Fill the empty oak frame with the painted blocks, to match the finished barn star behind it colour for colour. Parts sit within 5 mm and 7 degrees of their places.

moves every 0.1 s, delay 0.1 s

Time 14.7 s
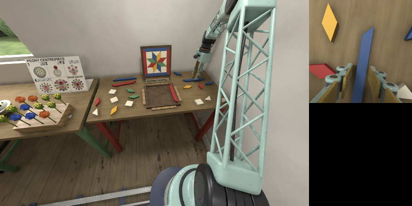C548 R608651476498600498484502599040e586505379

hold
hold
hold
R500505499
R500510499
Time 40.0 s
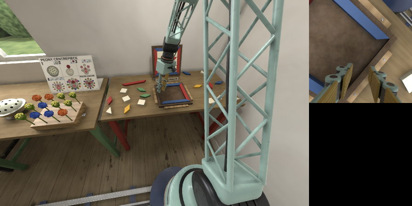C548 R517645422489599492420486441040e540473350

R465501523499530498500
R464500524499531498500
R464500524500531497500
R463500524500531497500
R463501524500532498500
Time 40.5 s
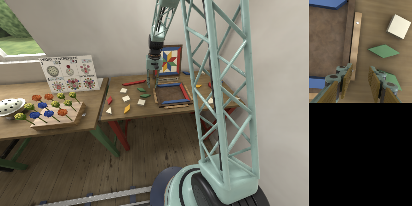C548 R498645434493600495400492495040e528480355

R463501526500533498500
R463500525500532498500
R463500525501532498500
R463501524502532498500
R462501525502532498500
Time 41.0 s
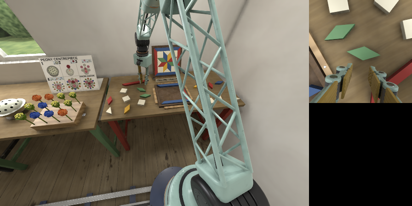C548 R478645448496600497416499554040e515489362

R462504526502532498500
R463507525502533498500
R467510523502529499500
R472512519502524500500
R482512513503516500500
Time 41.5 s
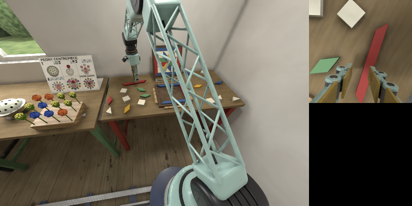C548 R458648461501600498459502591040e502503369

R491510507502508500500
R497505502502503501500
hold
R500499499
hold
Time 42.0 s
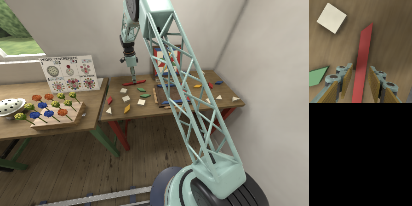C548 R454652463501600500470500595040e498508372

R500500500
R500504500
R500509500
R500512500
R500511500
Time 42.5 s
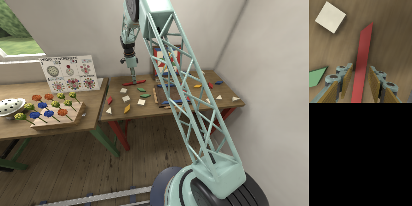C548 R454654463500600500470500595040e498508372

R500507500
hold
R500501500
R500501500500500500460
hold
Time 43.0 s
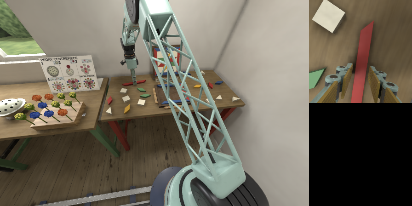C548 R454657463500600500470500595040e497510373

hold
hold
hold
hold
hold
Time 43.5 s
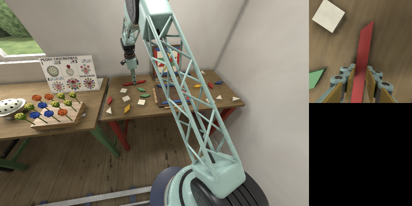C548 R454657463500600500470500595026e497510373

hold
R500494500
R500487500
R501478499500499500500
R504475497500497500500
R514477490499491500500
R525484483499484500500
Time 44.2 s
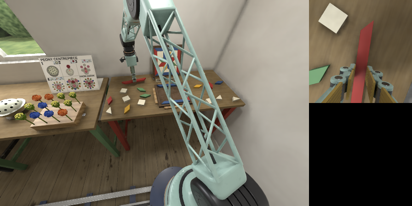C548 R455649463500600501468499595026e499505370

R539492475499476500500
R549496468499470500500
R554499464499467500500
R555499463498466499500
R555499463498466498500
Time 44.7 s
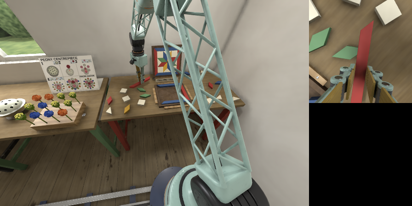C548 R476645449498600502428497570026e512488360

R555500463498466497500
R555502463498465497500
R553504465498466498500
R547506469498471498500
R538507475498477498500
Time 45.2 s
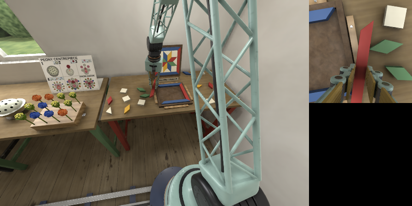C548 R506646429498600502401498511026e529475349

R523507485498486497500
R511506493498493498500
R503503498
hold
R500500501500500499500
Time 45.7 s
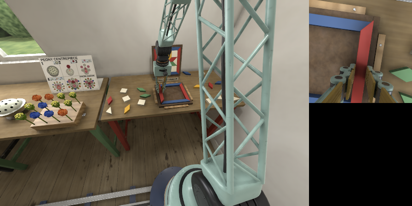C548 R517649421499600500401499487026e534473348

R500500501
hold
hold
R500502500
R500504499501500500500
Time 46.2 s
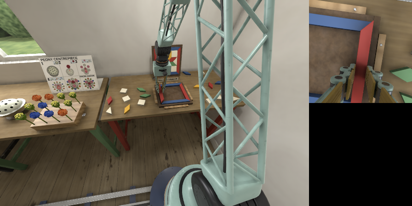C548 R517649421500600500401500487026e534473348

R500508499
R499510500
R499511500
R500509500
R500505500
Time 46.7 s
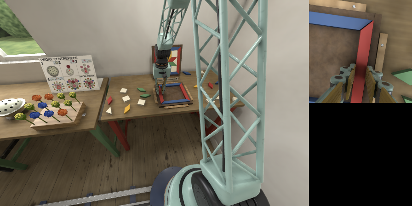C548 R517653421501600501401501487026e533475350

R499503500
hold
R499501500
hold
hold
R500500500500500501510
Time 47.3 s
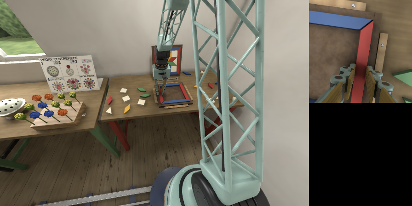C548 R517655421501600501401501487026e532476351

R500500500500500501506
hold
hold
hold
hold
R500494500
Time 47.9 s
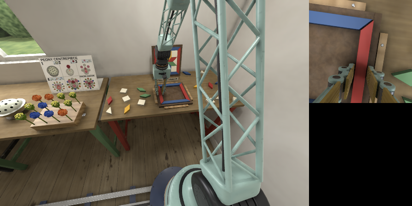C548 R517655421500600501401500487032e533476351

R499488500500500500536
R496481500
R490480501500501500500
R475485503500503499500
R459493507500504499500
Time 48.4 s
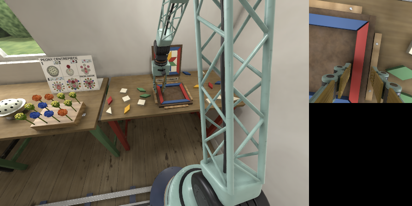C548 R513647421500600501401500488056e532472347

R444499509499505500500
R436500510499506501500
R431501511500506501500
R429500511501506501500
R429501510501507501500
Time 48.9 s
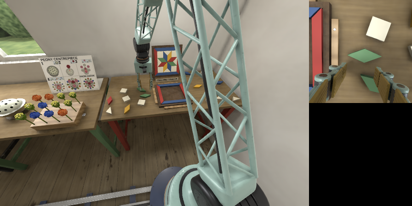C548 R481645426501600500400501498068e516477348

R429501510500507502500
R429504511500506502500
R432507511501506502500
R440511509501505503500
R452513507501504503500
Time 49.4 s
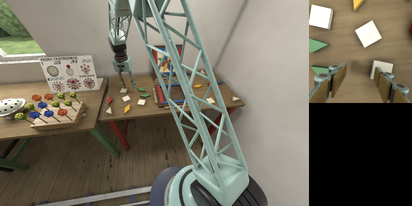C548 R444647431503600500401503511068e494490352

R471512505501503503500
R485509503
R496504502
R499502501
hold
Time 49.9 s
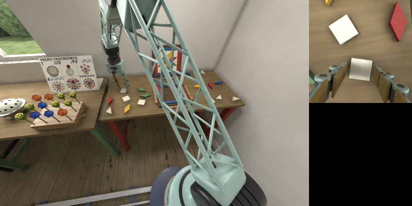C548 R433652433501600500401501514068e485497355

hold
R500505500
R500510500
R500512500
R500510500
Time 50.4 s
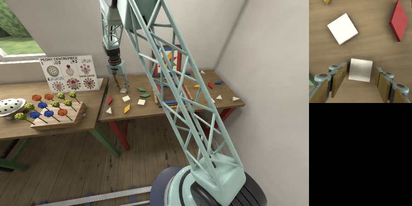C548 R433654433500600500401500514068e486498355

R500506500
R500503500
hold
R500500500500500500460
R500500500500500500460
R500500500500500500460
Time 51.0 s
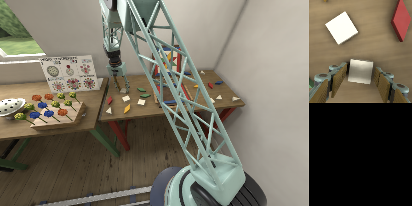C548 R433657433500600500401500514068e485499356

R500500500500500500460
R500500500500500500490
R500499500500500500490
R500499500500500500490
hold
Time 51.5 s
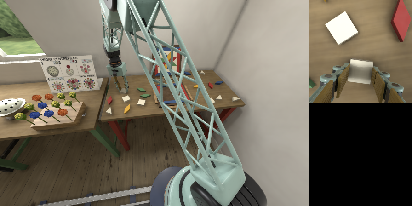C548 R433657433500600500401500514054e485499356

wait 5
R500494500
R500487500
R502480500
R506477501
R518479501500499500500
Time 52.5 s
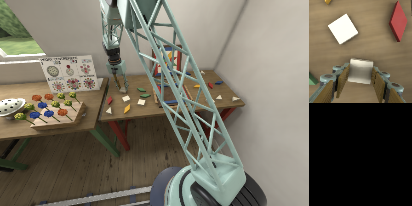C548 R433652433500600500401500514054e486496354

R531484502499497501500
R548492503499496502500
R560497504499495502500
R567499504499494502500
R568499504499494502500
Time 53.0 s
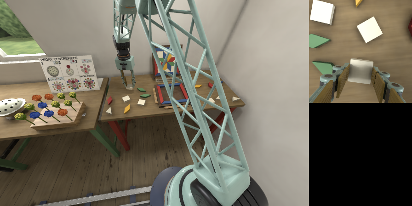C548 R453645435497600501400497508054e500487353

R569500504499494501500
R569500504499495501500
R569500504500495501500
R569500503500494501500
R568501504500494500500
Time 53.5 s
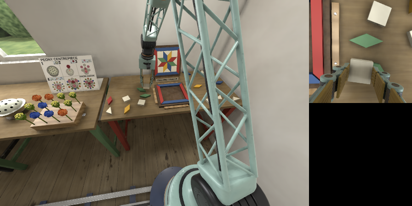C548 R490645437491600500400491497054e524480354

R566504505499495500500
R557505503499495500500
R545506502500496500500
R528505502
R514504501500499498500
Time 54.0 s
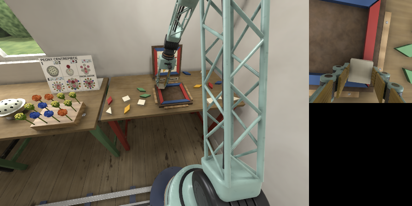C548 R523646438487599498402486487054e543479357

R504503500
hold
hold
hold
hold
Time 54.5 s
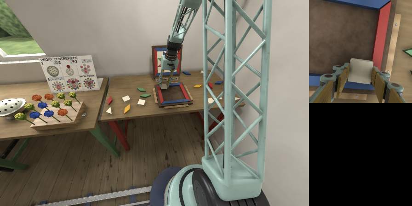C548 R527648439488599498402488487054e545479358

hold
R500502500
R501504500
R501507500
R500510500
R499511501
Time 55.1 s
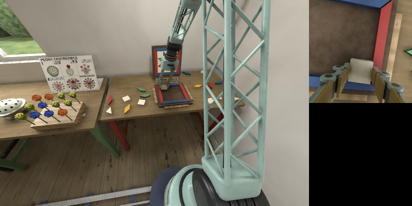C548 R527649439488599498402488487054e545480359

R498510502
R499506502501500500500
R499503501
hold
R500500500500500500510
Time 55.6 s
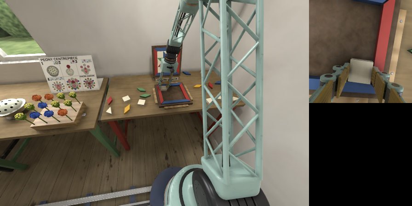C548 R526654439488599499402488486054e544483361

R500500500500500500506
hold
hold
hold
R498500499
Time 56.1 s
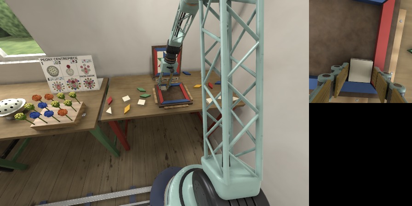C548 R526654439488599499402488486060e544482361

R496500499
R496500499
R498500500
hold
hold
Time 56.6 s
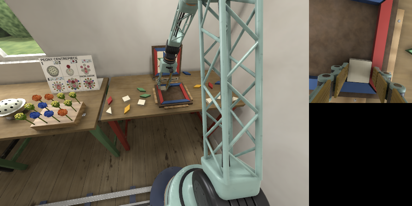C548 R525654439488599499402488486060e543482361

hold
R501500500
R502495500
R500489500500500500508
R496483499
R490482497500499500500
R479487492500497499500
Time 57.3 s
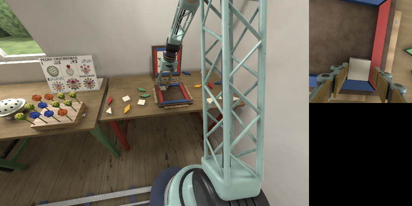C548 R524650439488599499402488486067e543480359

R466494487500495498500
R454498482500493498500
R447498479501492498500
R443500479501492498500
R442500478501491498500
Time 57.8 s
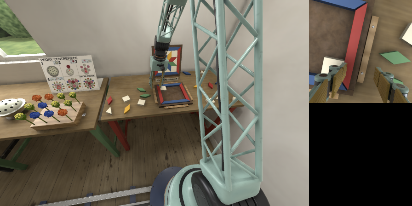C548 R505646431491600499403492477068e531477352

R443501477500491499500
R443500477500492499500
R443501478500492499500
R442501477500491499500
R443503478500491499500
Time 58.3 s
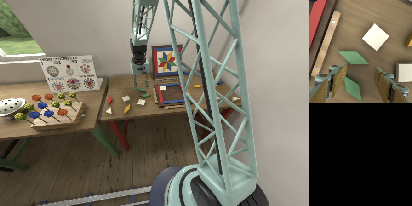C548 R474646419497600500408497462068e511476345

R445506479500492499500
R453510482500493500500
R462512485499494500500
R476511491
R488508496500499502500
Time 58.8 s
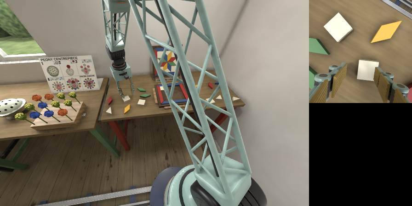C548 R447650409501600501414502449068e493481340

R497504499
hold
hold
hold
R501504500
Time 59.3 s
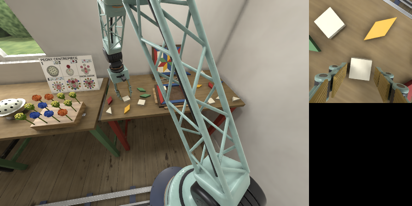C548 R443652407500600501415500448068e491482341

R501509500
R500511500
R500510500
R500506500
R500503501
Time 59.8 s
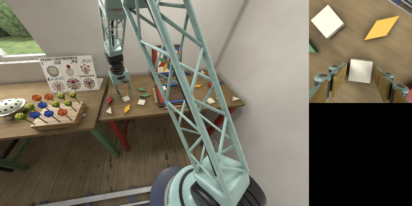C548 R444656407500600500415500448068e490484343

hold
R500500500500500500460
R500500500500500500460
R500500500500500500460
R500500500500500500460
